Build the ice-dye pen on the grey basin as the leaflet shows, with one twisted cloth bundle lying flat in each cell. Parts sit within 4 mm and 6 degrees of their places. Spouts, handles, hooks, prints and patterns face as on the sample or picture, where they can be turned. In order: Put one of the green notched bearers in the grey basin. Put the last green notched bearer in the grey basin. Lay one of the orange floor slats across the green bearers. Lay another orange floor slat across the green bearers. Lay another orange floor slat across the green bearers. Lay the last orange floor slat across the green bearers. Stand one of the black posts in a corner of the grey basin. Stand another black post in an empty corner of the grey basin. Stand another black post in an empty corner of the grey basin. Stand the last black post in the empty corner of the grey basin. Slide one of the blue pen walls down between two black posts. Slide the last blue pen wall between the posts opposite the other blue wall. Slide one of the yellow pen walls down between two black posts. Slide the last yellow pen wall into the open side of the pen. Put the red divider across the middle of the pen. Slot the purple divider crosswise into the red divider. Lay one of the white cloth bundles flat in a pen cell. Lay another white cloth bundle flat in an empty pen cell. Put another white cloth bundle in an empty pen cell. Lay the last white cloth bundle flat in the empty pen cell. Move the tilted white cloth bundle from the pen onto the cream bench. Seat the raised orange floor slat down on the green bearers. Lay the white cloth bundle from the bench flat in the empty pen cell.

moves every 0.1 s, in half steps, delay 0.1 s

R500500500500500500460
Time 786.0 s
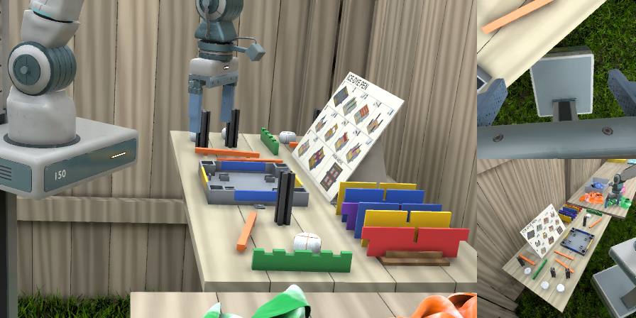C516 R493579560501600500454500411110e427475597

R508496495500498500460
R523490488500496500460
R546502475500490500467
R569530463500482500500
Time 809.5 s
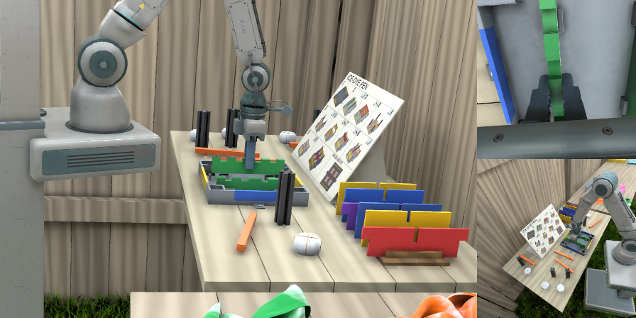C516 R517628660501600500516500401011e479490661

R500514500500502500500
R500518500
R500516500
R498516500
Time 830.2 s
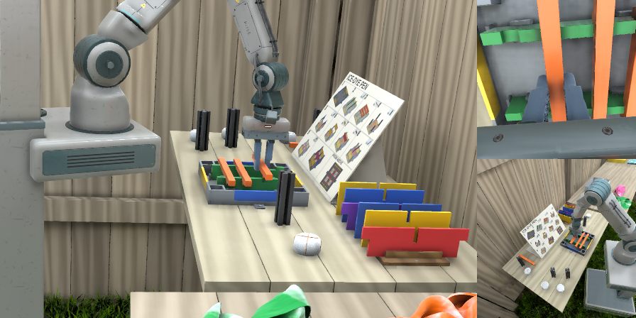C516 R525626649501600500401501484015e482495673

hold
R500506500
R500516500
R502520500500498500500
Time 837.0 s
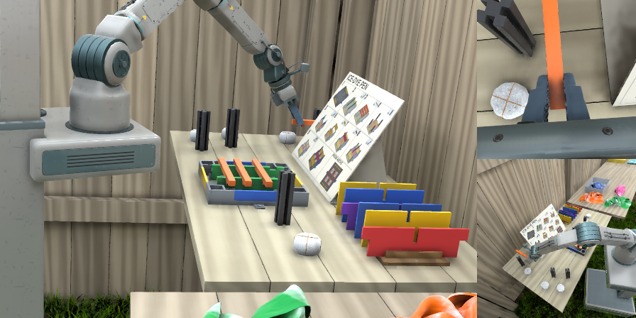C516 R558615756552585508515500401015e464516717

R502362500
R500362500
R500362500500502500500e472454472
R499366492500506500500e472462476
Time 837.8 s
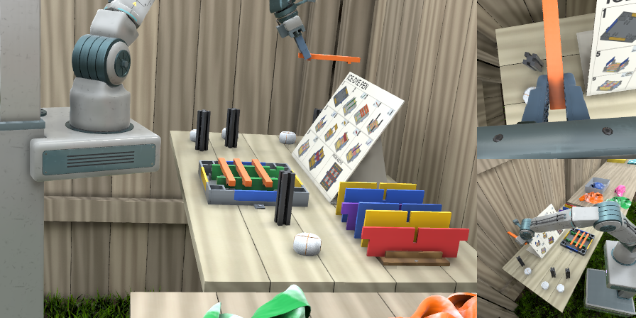C516 R557564751553585503505500400015e453495705

R467520370500548502500
R464544366498552502500
R465554368498556500500
R463562372498558500500
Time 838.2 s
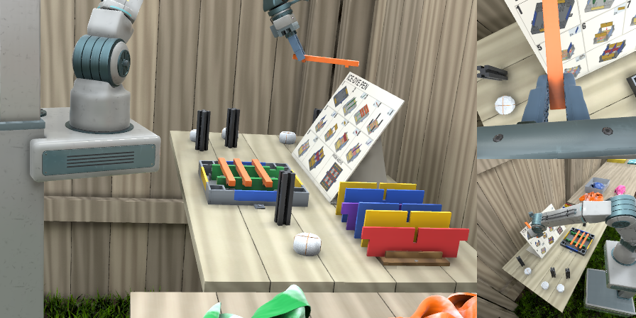C516 R551566727551585487474501403015e444490701

R463566374500558500500
R463572378500558500500
R466576382500558500500
R466586390498558500500
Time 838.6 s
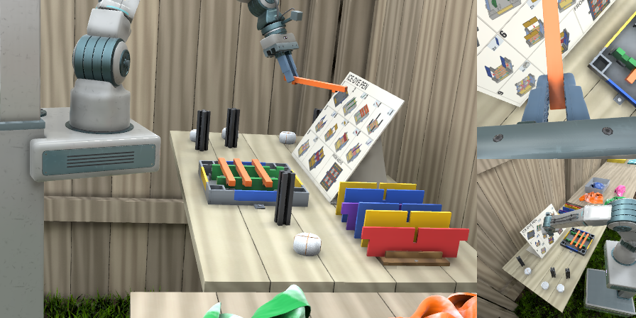C516 R544579702542585469439501421015e441491704

R467592396500556500500
R467598404500554500500
R470604412500552500500
R475612428500548500500
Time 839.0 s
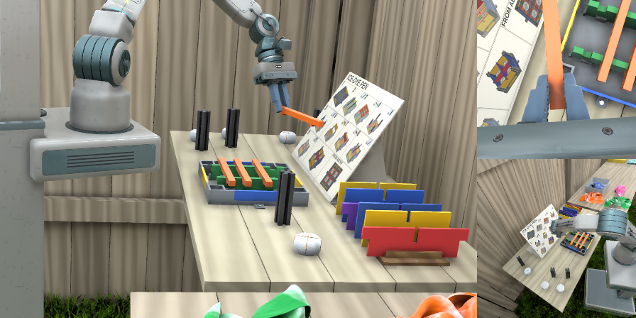C516 R537597681527585455413501451015e448499711

R480612443500544500500
R485596463500532500500
R491574481500522500500
R496542494502510500500
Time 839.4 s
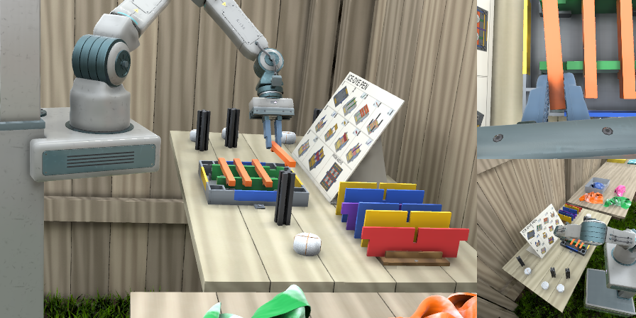C516 R533619669512585449402501479015e460513718

hold
hold
R500498500
hold
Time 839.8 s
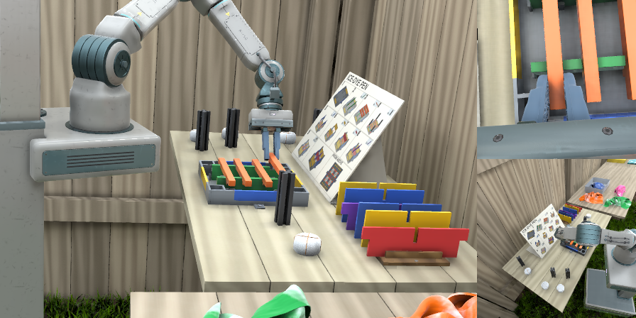C516 R532624668509586450401501483015e464517718

R502502500496500500500
R500508502494500498500
R500512504492500499500
R500512502
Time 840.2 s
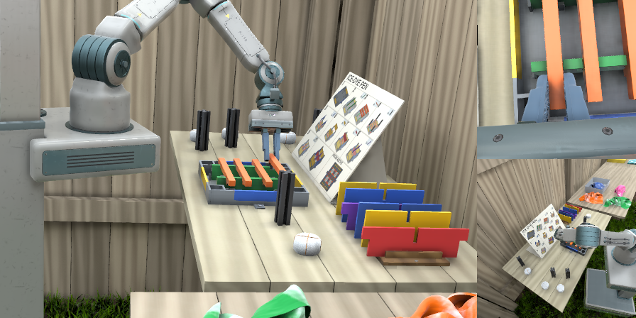C516 R532625668510585448401501483015e463518720

R502512500
R502514500
R500512500
hold
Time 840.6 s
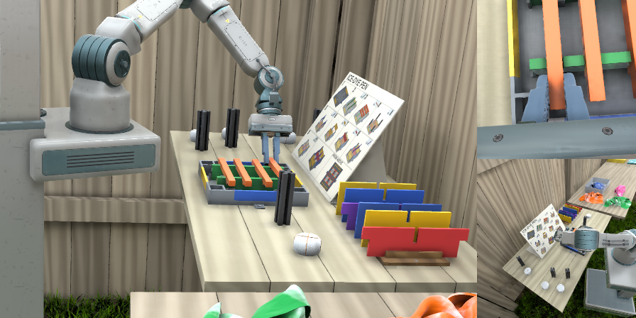C516 R533628668510584446401501484015e463522722

hold
hold
R500500500500498500513
hold
R500500500500500500500
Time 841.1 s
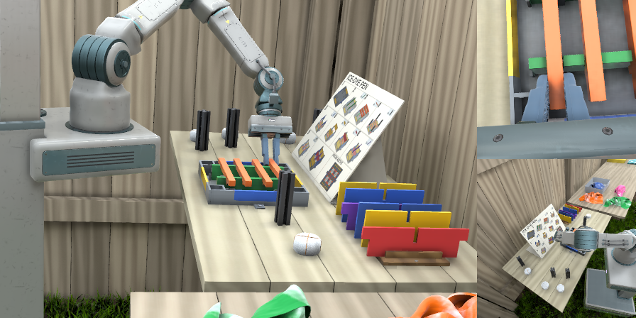C516 R533628668510584446401501483026e464522722

hold
R500486500
R500460502502498500500
R493434519506494502500
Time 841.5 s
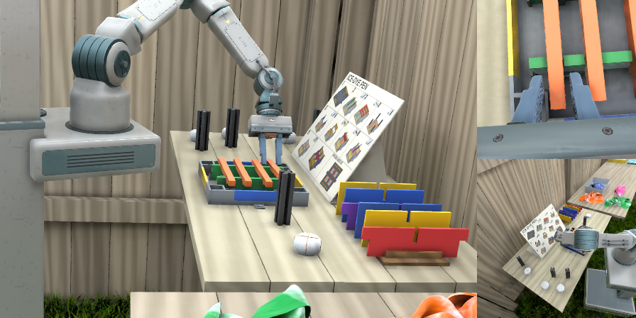C516 R533628668510584446401501483028e464521721

R485416547512488503500
R474416580518480505526
R467426603523476506500
R460444617525474508500
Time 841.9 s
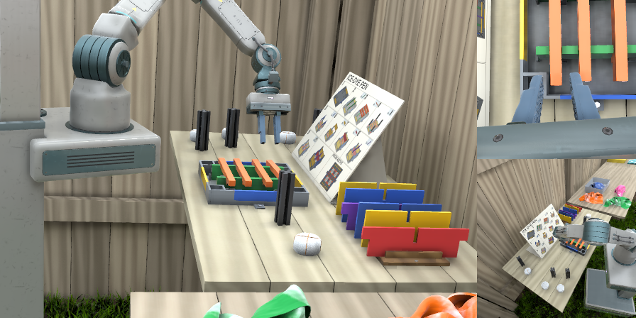C516 R530613677513588454403501475030e454507716

R459458625527472510500
R457466631527472512500
R455472632527472514500
R453480634525472514500
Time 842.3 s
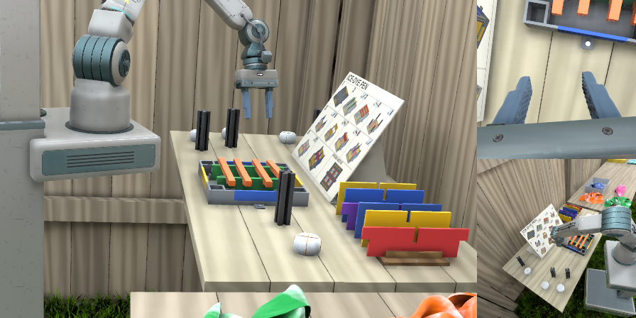C516 R522603701514595473409501458054e444495708

R451484634523472516500
R451490632523474516500
R455496628521476517500
R460508609517480513500
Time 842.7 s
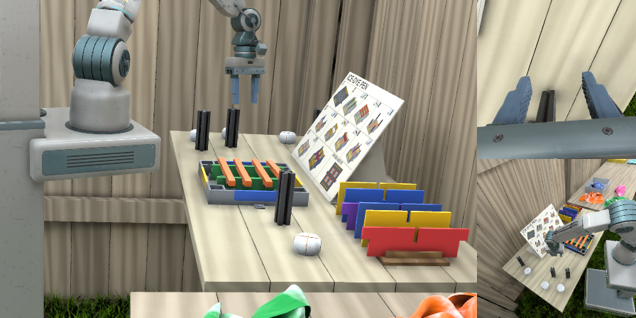C516 R512599728507599490419500441054e442491704

R470522582511486509500e506520526
R481526547506492506500e506518522
R491516521504496504500e505510512
hold
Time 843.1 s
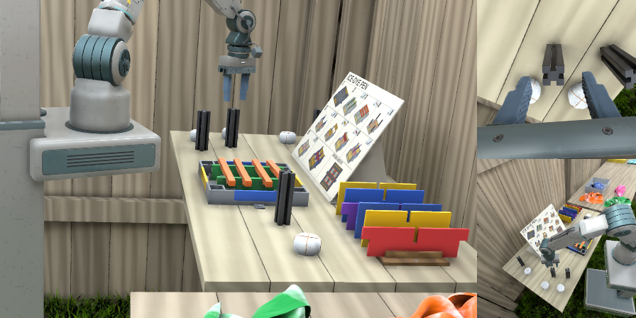C516 R505602745501600499426500433054e443495708

hold
hold
R504518500500510500500
R504534500500518500500
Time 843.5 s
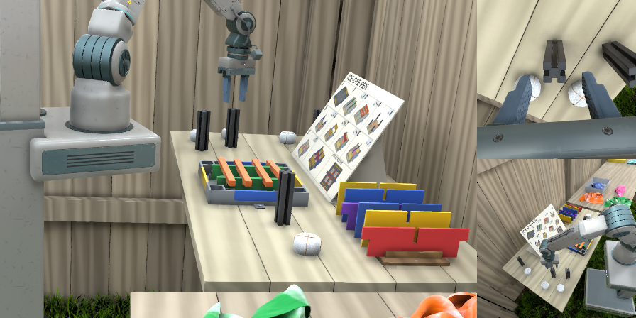C516 R505603746500600500427500432054e443495708

R504546502500518500500
R502544502
R500542498
R500538498
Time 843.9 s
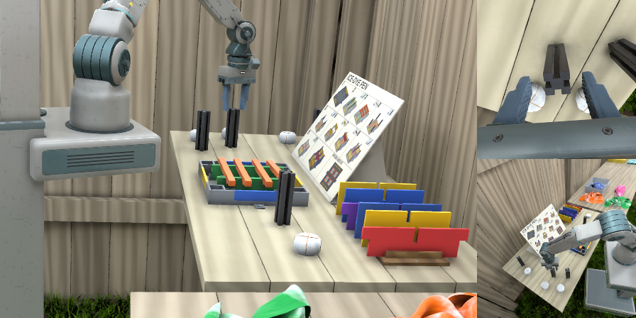C516 R506611746500600500420500440054e445499712

R500524500
R500510500
hold
hold
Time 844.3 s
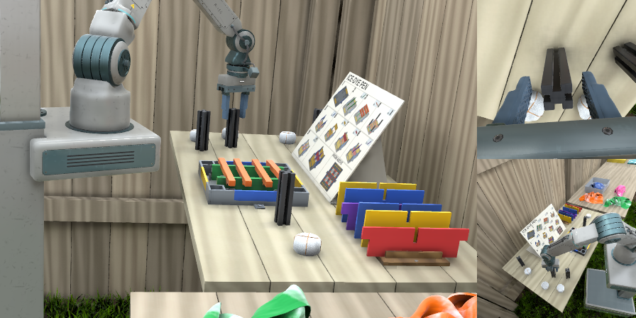C516 R506616746500600500420500440054e446501714

R500500500500502500460
R500500500500502500460
R500500500500500500460
R500500500500498500473
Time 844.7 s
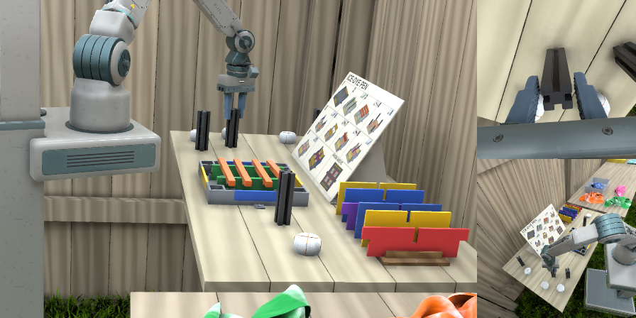C516 R506616746500600500420500440027e446501714

hold
hold
R502488496500502500500
R503466490500504500500
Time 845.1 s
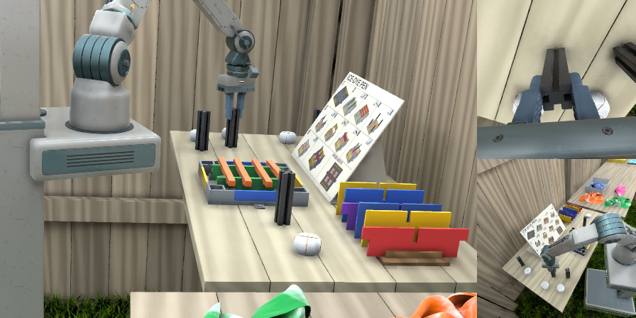C516 R506616746500600500420500440028e446501714

R514444471500508500500
R526434444500512500500
R540438419500518500500
R551450400500520500500
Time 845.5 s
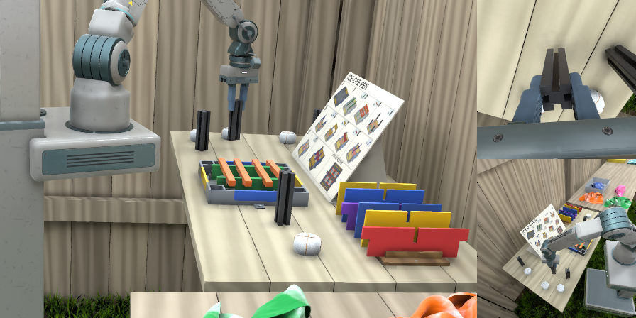C516 R508607741500600500417500444028e445496709

R554466390500522500500
R556478388500522500500
R556486386500524500500
R556492386498524500500e534496474
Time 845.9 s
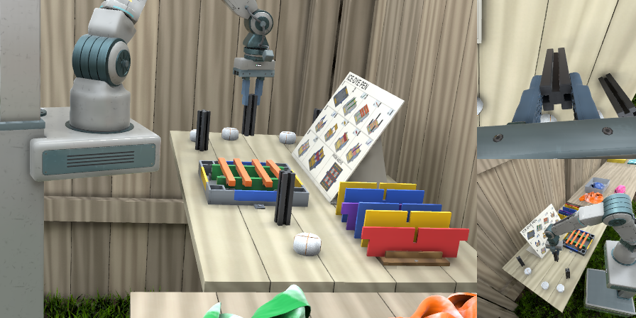C516 R519599720500600501410501457028e450490699

R556496386500524500500e536502477
R556502386500522500500e542506477
R554508388500520498500e550508474
R554516392498520498500
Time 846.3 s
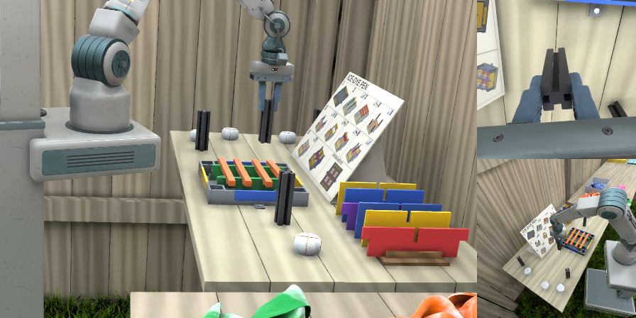C516 R530598697500600501404500472028e458490694

R544526409498516500500
R531534434500512500500
R517528463
R507514485
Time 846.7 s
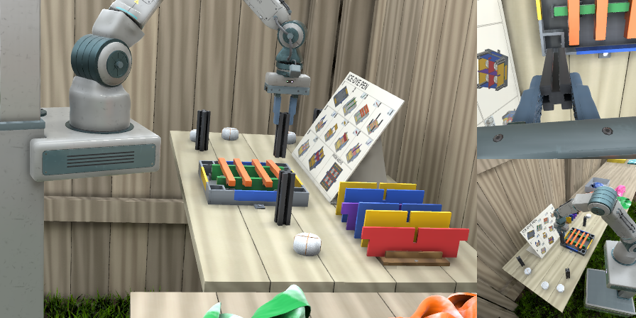C516 R539603678500600500401500483028e468493690

hold
R500500502
hold
R500500500
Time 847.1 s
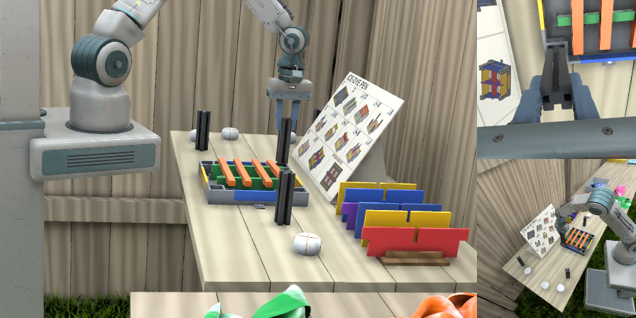C516 R540605676501600500401501484028e470494689

R500506500500502500500
R500514498498502500500
R502520498
R502522500
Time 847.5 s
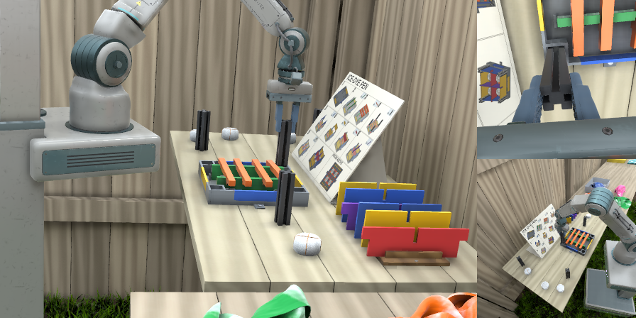C516 R540607676501600499401501484028e471495690

R500526500
R500530500
R500528500
R500522500
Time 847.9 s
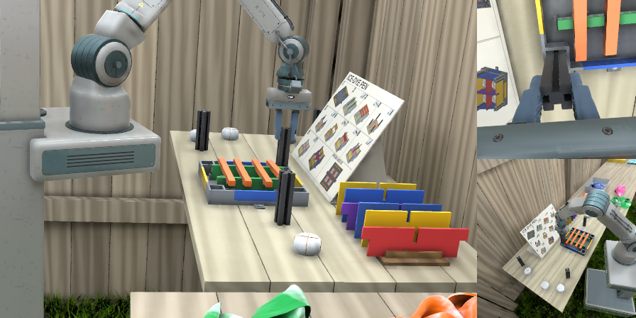C516 R540612676501600499401501484028e473497691

R500512500
hold
hold
R500502500500500500516
hold
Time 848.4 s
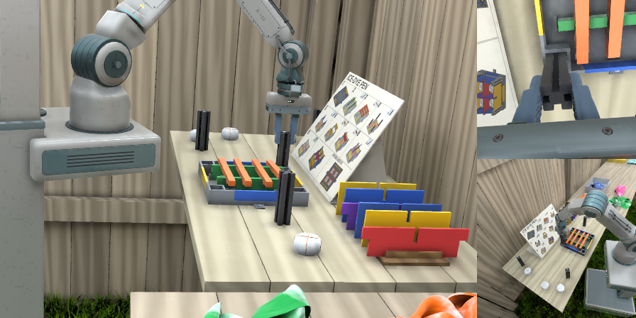C516 R540615676501600499401501484028e475499691

hold
hold
R500484500
R500460500
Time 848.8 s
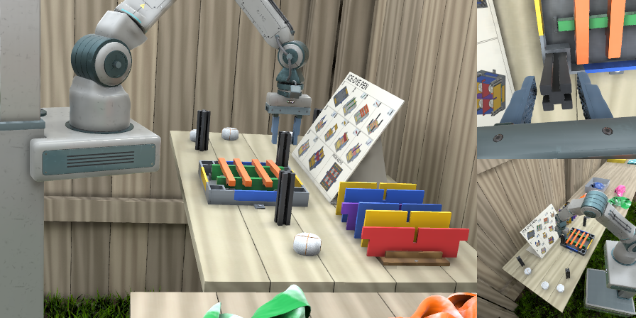C516 R540615676501600499401501484044e475499691

R505442512502502500500
R510438531504502500500
R521446567506506502510
R529458600508508501500
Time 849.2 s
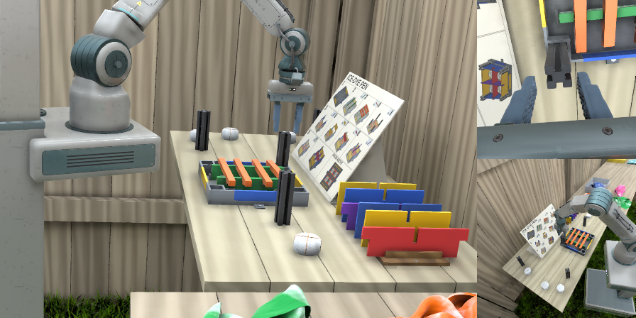C516 R541605679501600501401501485044e471495690

R535472624512512501500
R536482634514512501500
R536486636516512501500
R536490638516512501500
